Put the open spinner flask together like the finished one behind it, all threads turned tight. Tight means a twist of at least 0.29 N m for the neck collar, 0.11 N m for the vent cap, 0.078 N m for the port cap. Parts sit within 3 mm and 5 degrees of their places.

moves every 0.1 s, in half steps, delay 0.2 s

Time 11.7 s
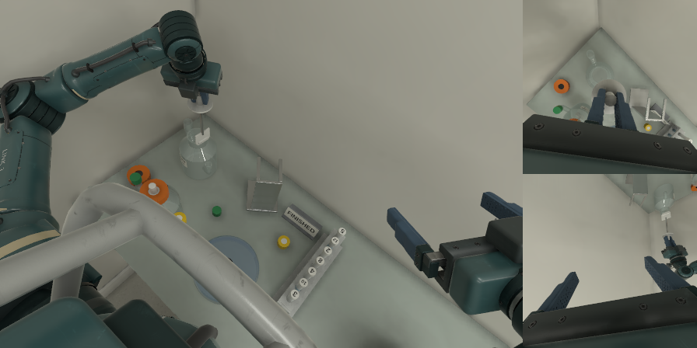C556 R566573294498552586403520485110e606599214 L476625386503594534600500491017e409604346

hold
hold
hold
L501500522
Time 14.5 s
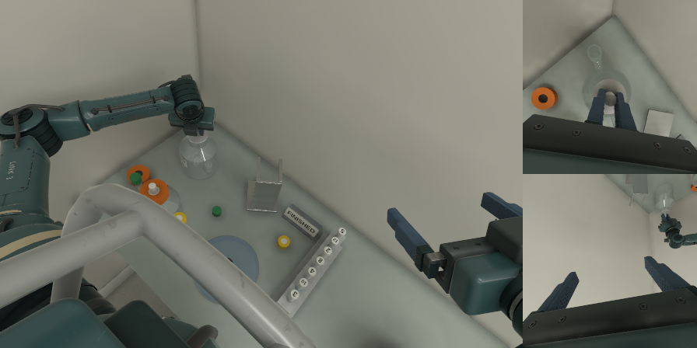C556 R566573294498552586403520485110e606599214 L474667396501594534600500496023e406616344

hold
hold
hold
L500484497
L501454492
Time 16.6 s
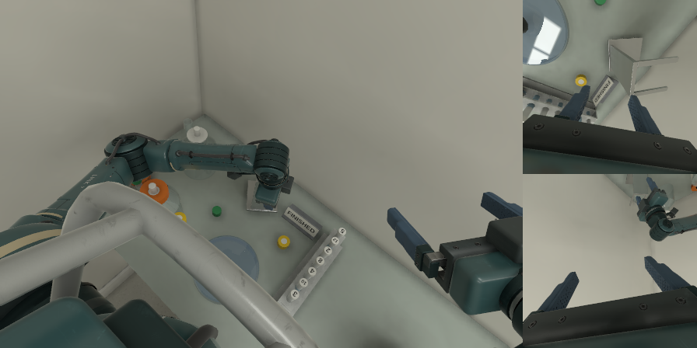C556 R566573294498552586403520486110e606599214 L532667343516597518521479595065e452633343

L534598462481474511500
L531602465482476513500
L527592470484480512500
L521572477487484510500
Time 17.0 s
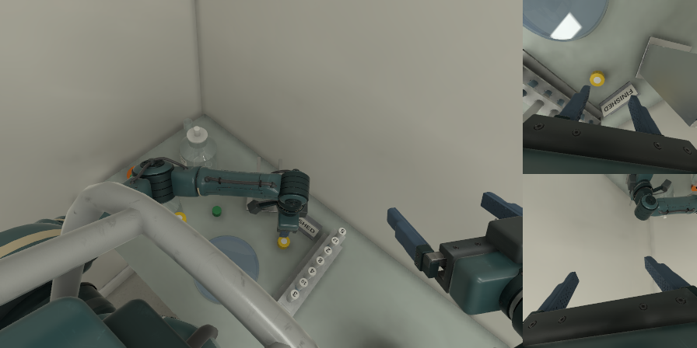C556 R566573294498552586403520485110e606599214 L541688334505600506501494600065e463642334

L512544486492490506500
hold
L500502500
hold
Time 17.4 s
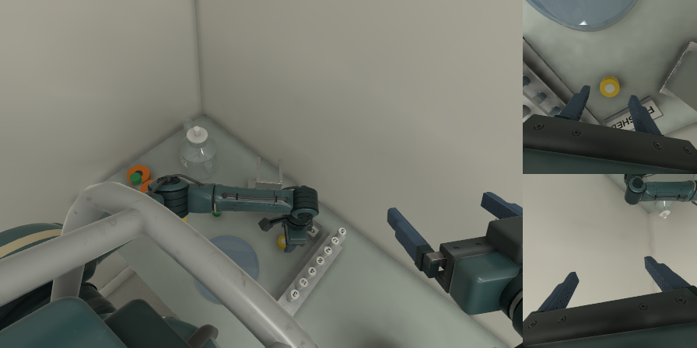C556 R566573294498552586403520485110e606599214 L543699330499600500493500600065e469645329

hold
L500522500
L497542500
L497548500
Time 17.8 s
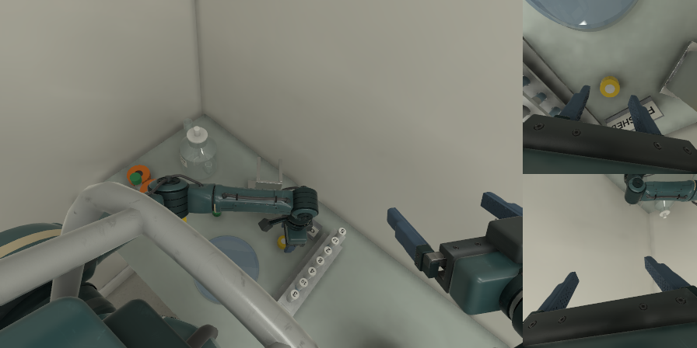C556 R566573294498552586403520485110e606599214 L543700330500600500494500600065e469646329

L500540500
L500524500
L500508500
hold
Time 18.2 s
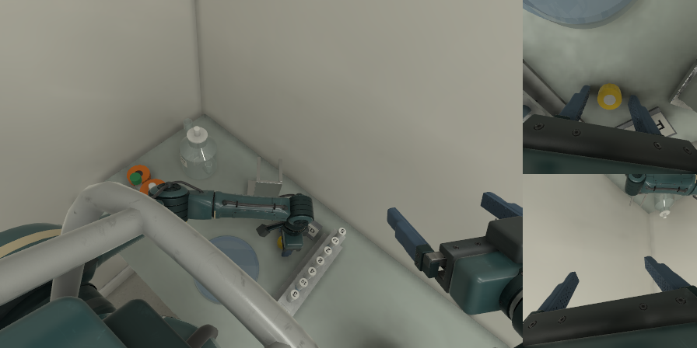C556 R566573294498552586403520485110e606599214 L543709330500600500494500600065e469649327

L500500500500500500460
L500500500500500500460
L500500500500500500460
L500500500500500500460
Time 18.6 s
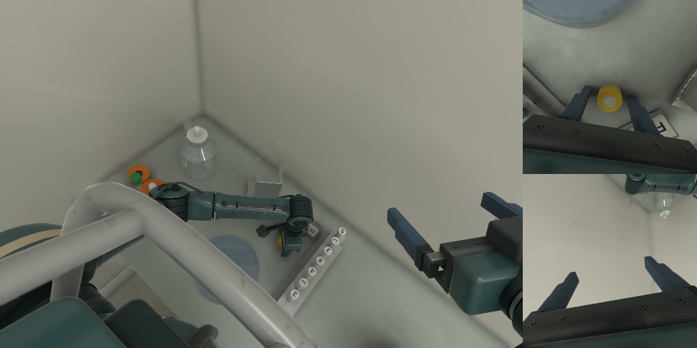C556 R566573294498552586403520485110e606599214 L543709330500600500494500600053e469649327

L500500500500500500460
L500500500500500500464
hold
hold
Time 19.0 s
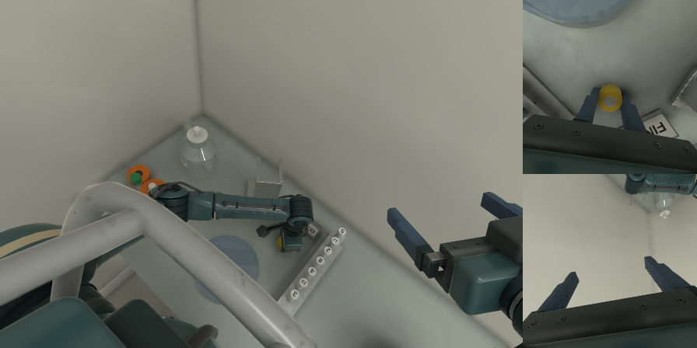C556 R566573294498552586403520485110e606599214 L543709330500600500494500600035e469649327

Le498490511
Le501476522
Le501466524
Le502464523
Le503464520
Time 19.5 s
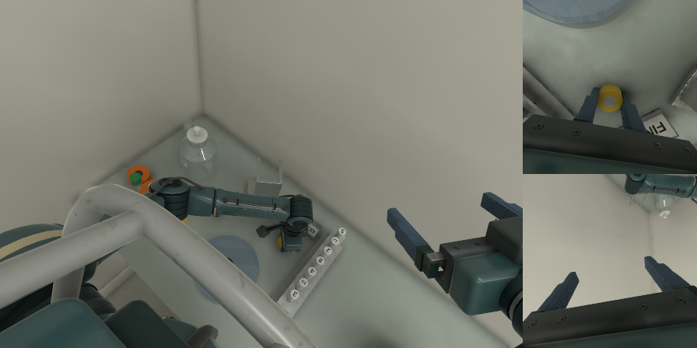C556 R566573294498552586403520485110e606599214 L543709330500600500494500600035e469644330

Le505468516
hold
hold
L500470500
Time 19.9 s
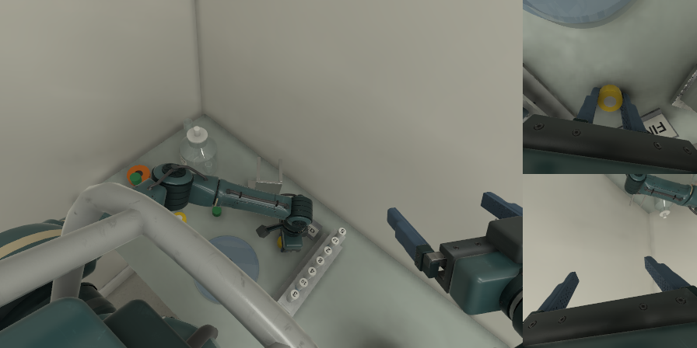C556 R566573294498552586403520485110e606599214 L543709330500600500494500600035e470638334

L498438501502496499500
L493414510504486495500
R498502501500498497460 L484406519506472491500
R492512509499484478460 L479400525506460488500e456464535
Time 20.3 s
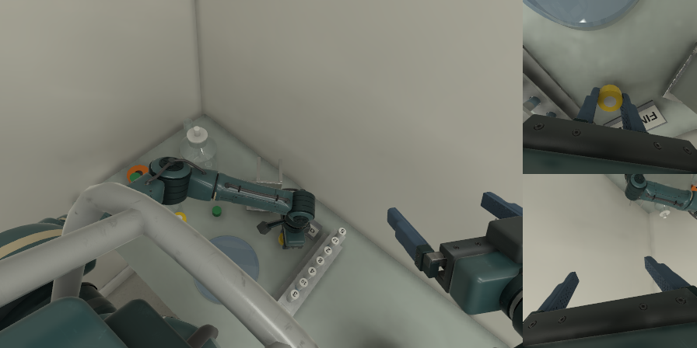C556 R566573294498552586403520485110e606599214 L542698331502600502489499599035e467634337

R480524517498468460460 L475402531507454485500e452464533
R471536524497454442460 L473402535507452482500e451466528
R464544532500446433460 L472404536506450481500e453468524
R459554538502442429467 L469406538503446480500
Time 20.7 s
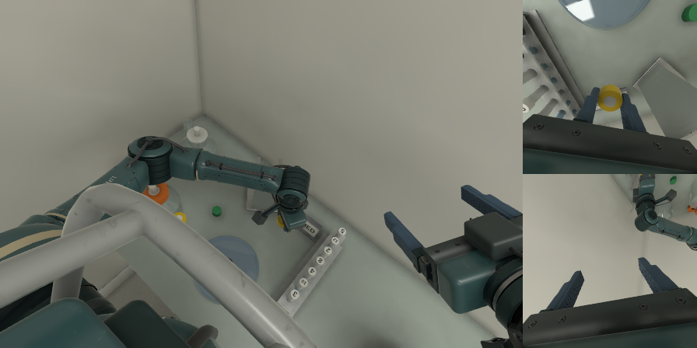C556 R562577298494554584417544466082e606601216 L537676337512599509457497590035e457627344

R452562543502440429500 L462412543500440480500
R447568549505440429500 L456420552497432480500
R442572553506438431500 L447430559495426479500
R442574553507438432500 L439444565493420480500
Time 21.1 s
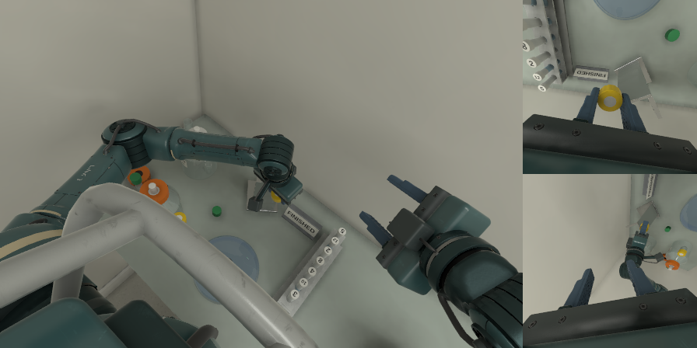C556 R552591307487557581472576442049e604605224 L529656347521596518422505562035e446622348

R442574553510440436500 L435456570490416480500
R440574554510442440500 L430468574487414480500e438494501
R442576556512444442500 L427476576487412480500e437490499
R442576556511446444500 L425486577489412481500
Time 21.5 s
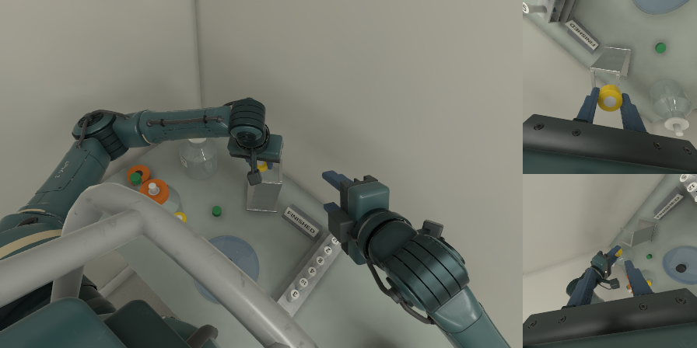C556 R539607319480560577537578449049e601611235 L515646362522594524403522505035e433620349

R442574553512448449500 L425494577489412481500
R442574553513452453500 L423502577486412481500
R443576554514456458500 L423504577486412481500
R443574554511458462500 L423508577486412481500
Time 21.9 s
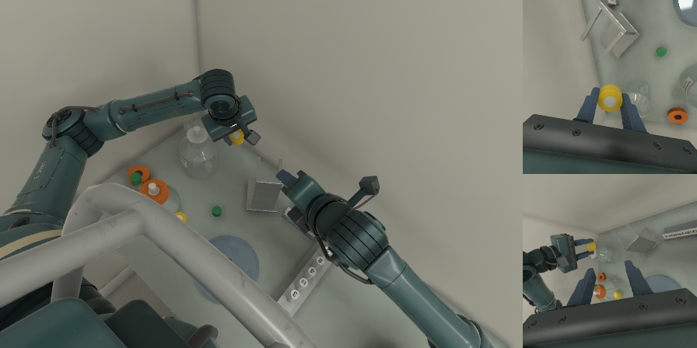C556 R526623331475563574579558478049e595615245 L499644379518594529425532442035e421620348

R443574554511462464500 L424512576486412481500
R443574554512466469500 L425520573483414483500e475498493
R444574556511468472500 L425526570480414487500
R444574556509472476500 L429538565476414491500
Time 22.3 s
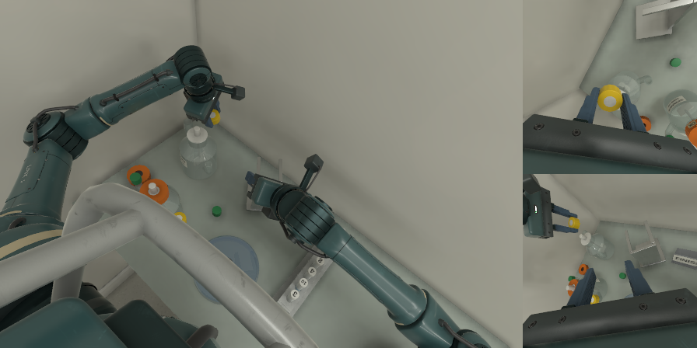C556 R514640343471564571593535507049e587618256 L482647395512595527481529406035e414620346

R446572555509476478500 L434550559471418494500
R446572555509478481500 L438558554467424499500
R448570554509480481500 L444558546468430504500
R446570552509480481500 L463556530476452505500
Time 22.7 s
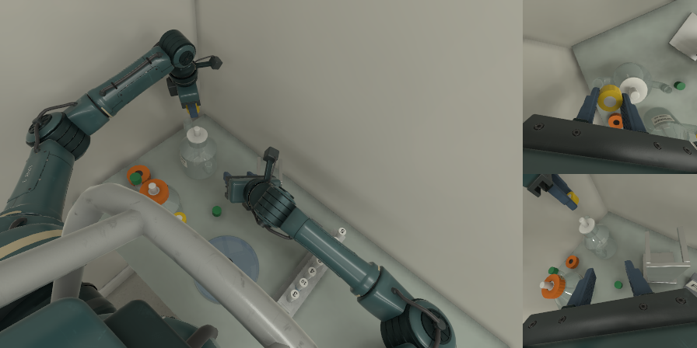C556 R501656355468564570594517528049e575622266 L467657409504599511542508409035e419621347

R446570552507480482500 L483548515490478503500
R456558545508482487500 L495528506498492501500
R469540533506488491500 L498510501
R486522518502494496500
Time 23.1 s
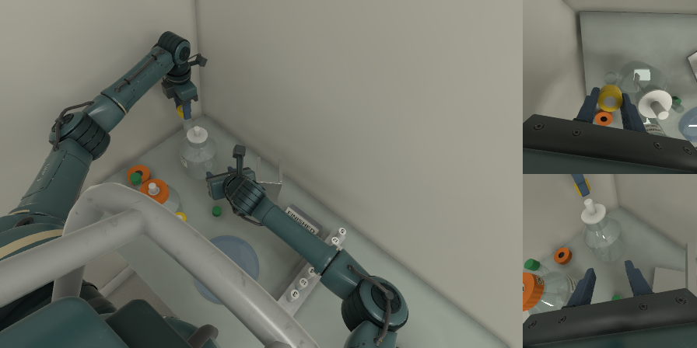C556 R490670366466564568590502543049e561625274 L462667413500600500562500422035e426622348

R495506506
hold
hold
R492508516
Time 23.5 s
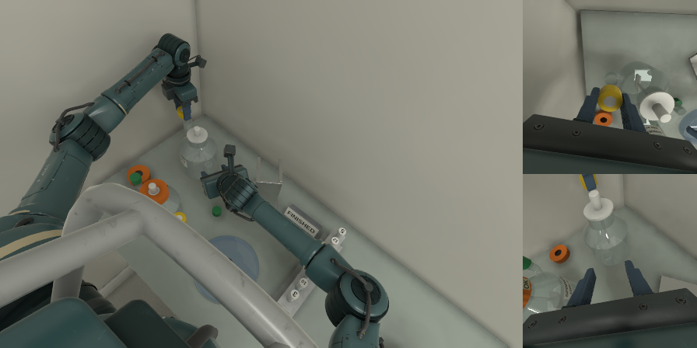C556 R488673368465564568589500546049e557626275 L462667413500600500562500422035e426622348

R482518533
R479524538
R482524533
R486524528
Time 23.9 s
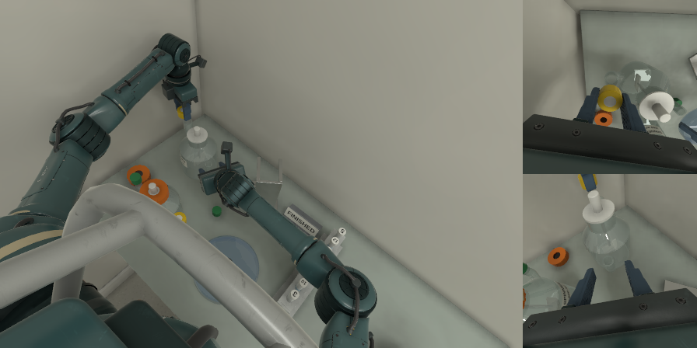C556 R485676373465564568589501546049e550627278 L462667413500600500562500422035e426622348

R489522523502500499500
R493514515
hold
hold
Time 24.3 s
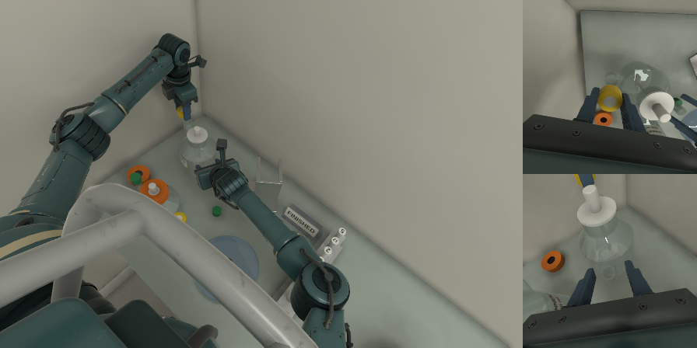C556 R482681378465564568589500546049e541628279 L462667413500600500562500422035e426622348

R502500499500502500468
hold
hold
hold
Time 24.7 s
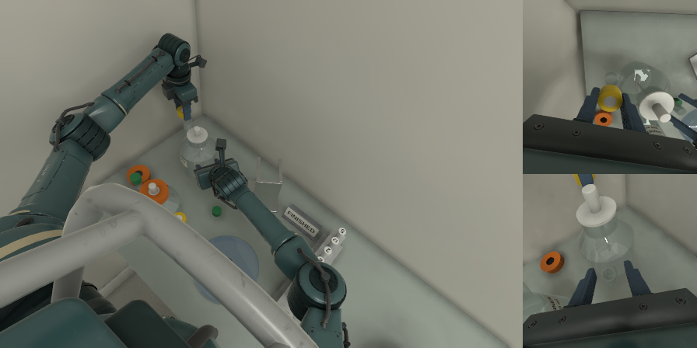C556 R482681378466564569589500545038e541628279 L462667413500600500562500422035e426622348

hold
hold
hold
R500500500500500500495
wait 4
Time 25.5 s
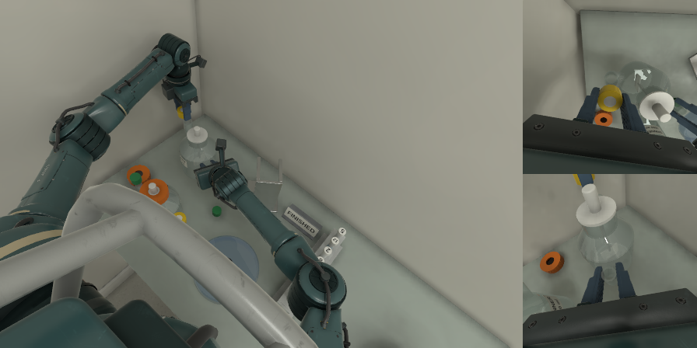C556 R482681378466564569589500545021e541628279 L462667413500600500562500422035e426622348

L509514506
L514528509
L512532506
L504528502
L498524501
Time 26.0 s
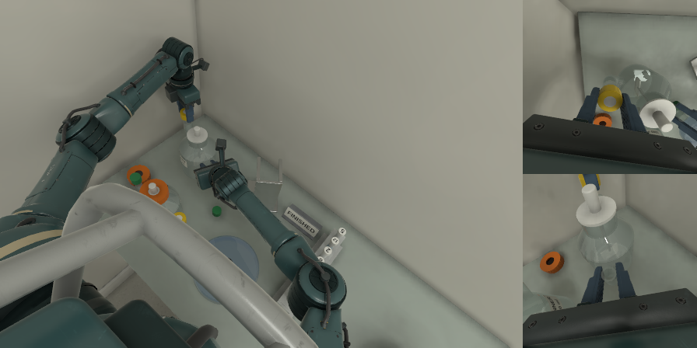C556 R482681378466564569589500545021e541628279 L464672414500600500562500421035e429623348

L500520500
L501516502
L500514500
hold
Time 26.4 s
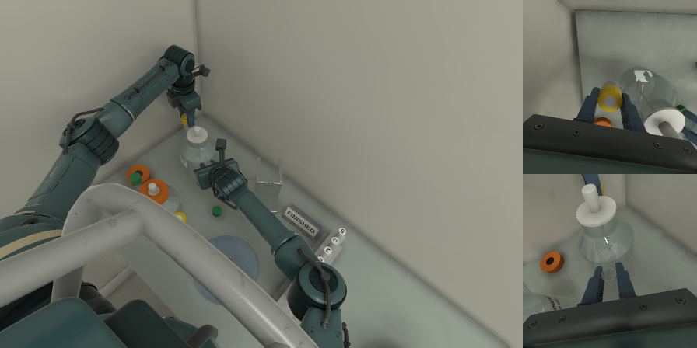C556 R482681378466564569589500545021e541628279 L464676414500600500562500422035e430625348

L500502500
hold
hold
L500510500
L500518500500506500500
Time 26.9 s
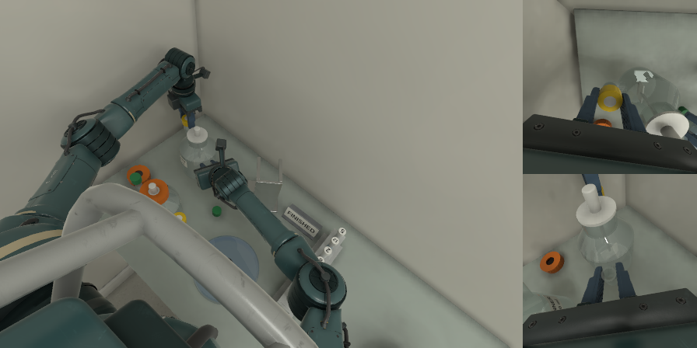C556 R482681378466564569589500545021e541628279 L464677414500600500562500422035e430625348

L500514500500530500500
L500504500500558500500
L500504500501584502500e496490505
L500504500501602502500
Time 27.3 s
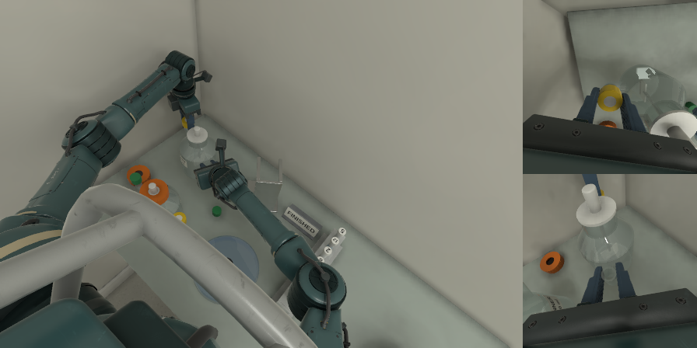C556 R482681378466564569589500545021e541628279 L464679414500600500543500410035e430626348

L500504500500608500500
L500504500501610502500
L502504499501612502500
L502504499500612500500
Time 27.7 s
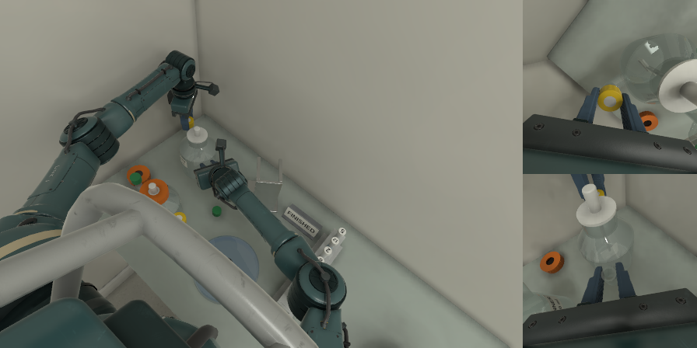C556 R482681378466564569589500545021e541628279 L464679414500600500468500405035e430624348

L502504499502610499500
L502504499502610499500
L502506499500612500500e493494498
L502506499500612500500
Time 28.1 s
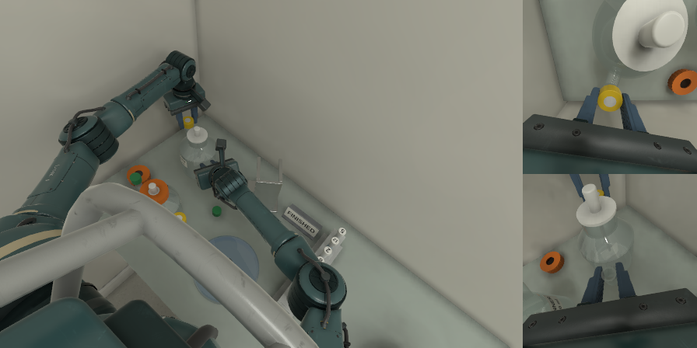C556 R482681378466564569589500545021e541628279 L464680414500600500409500459035e429623348

L500506497500612500500
L500506497502610499500
L499506498500610500500
L499506498500612500500
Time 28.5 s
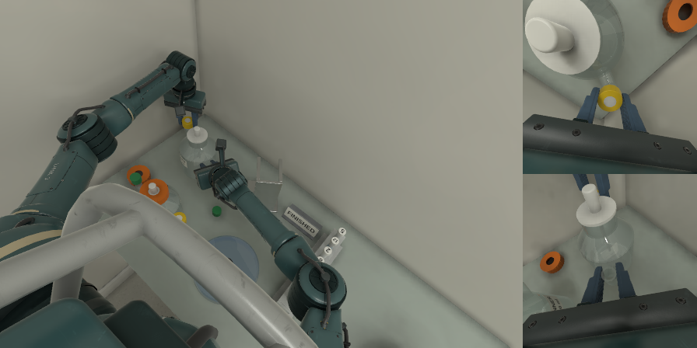C556 R482681378466564569589500545021e541628279 L464680414500600500408500539035e429622348

L499506498501612502500
L499506498501610502500e494490502
L499506498501610502500
L499506498501608502500
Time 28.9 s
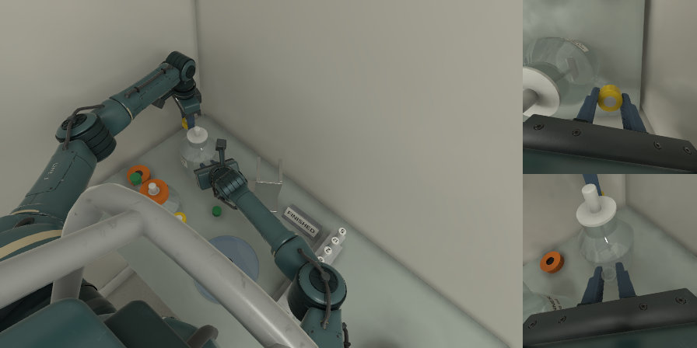C556 R482681378466564569589500545021e541628279 L465680414501600500467500594035e428621349

L499504498501590502500
L497504500501568502513
L498504501501538502500
L500504500
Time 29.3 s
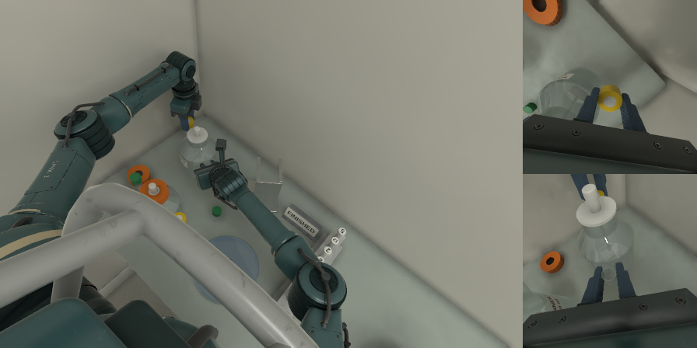C556 R482681378465564569589500545021e541628279 L464680414500600499532501595039e428620349

L500500500502502499500
L500500500502496499500
L500500500500474500500
L500500500500446500500
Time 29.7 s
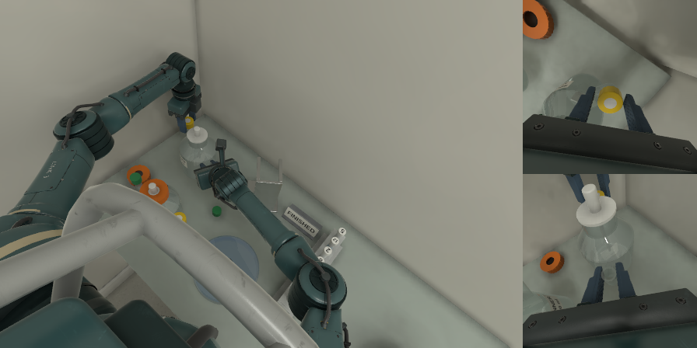C556 R482681378466564569589500545021e541628279 L464681414500600500536500593048e428621349

L500500500500420500500
L500500500500402500500
L500500500499396498500
L500500500499394498500
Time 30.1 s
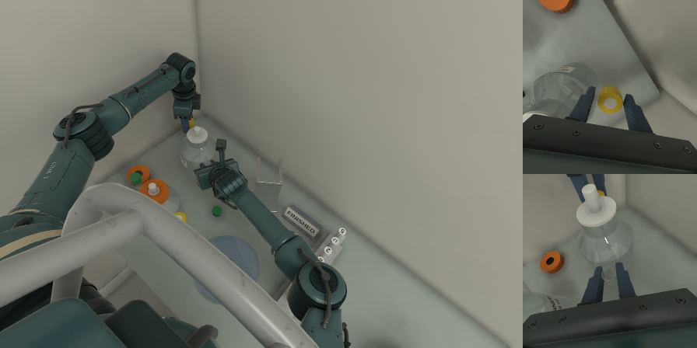C556 R482681378466564569589500545021e541628279 L464681414500600500482500598048e428622348

L500500500499394498500e502500503
L500500500500394500500
L498498501500394500500
L500500500499394498500
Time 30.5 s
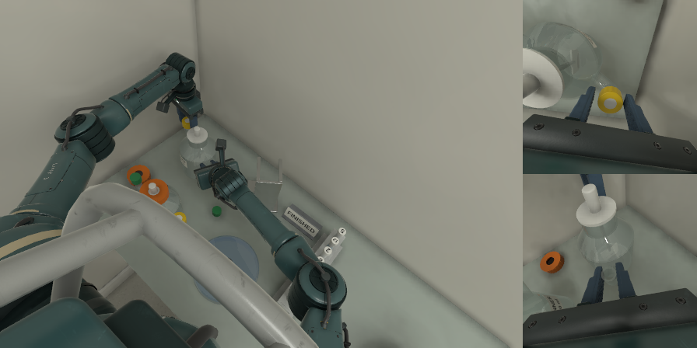C556 R482681378466564569589500545021e541628279 L464680414500600501418500557048e428622348

L500500500499394498500
L500500500498394501500e506498501
L500500500498392501500
L500498500500394500500
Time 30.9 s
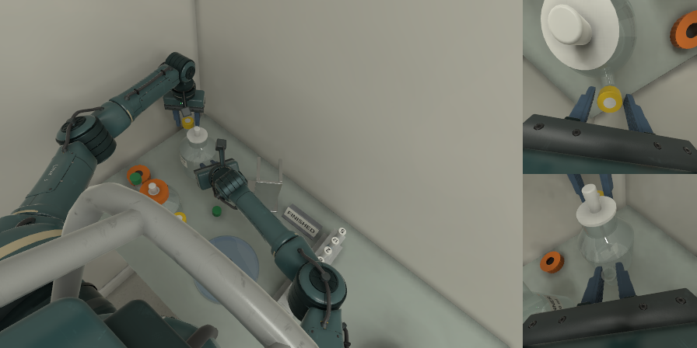C556 R482681378466564569589500545021e541628279 L464680414500600500402500481048e429623348

L500500500500394500500
L500500500500394500500
L500500500500394500500
L500500500502394499500e497504500
